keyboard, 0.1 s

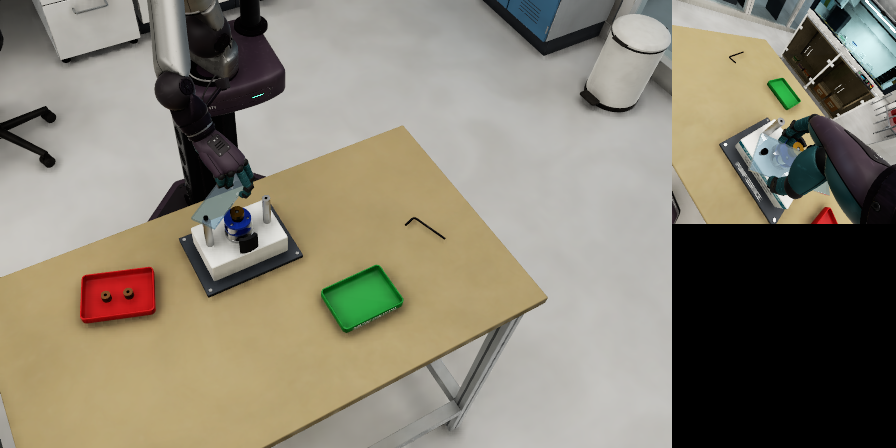R -161 1093 914, 0 100 1, 81 1 -59, 52, tips 14 11 125, 23 77 125, 6 80 126, -10 42 56, -22 41 51. Base. Camera 1255, 4 80 60, 100 -5 0

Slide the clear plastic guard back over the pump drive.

> d6 s6 e5 x15
